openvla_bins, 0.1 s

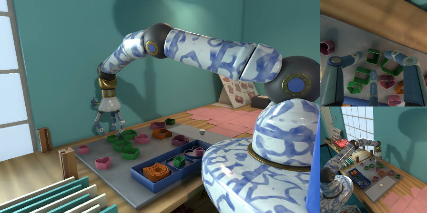R -205 104 875, 3 97 22, 85 -14 50, 59, tips 0 -36 147, 33 19 146, -33 19 147. Base. Camera 354, -3 -97 -23

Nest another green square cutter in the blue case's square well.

128 131 129 128 128 128 100 128 127 128 130 129 128 126 128 128 128 128 128
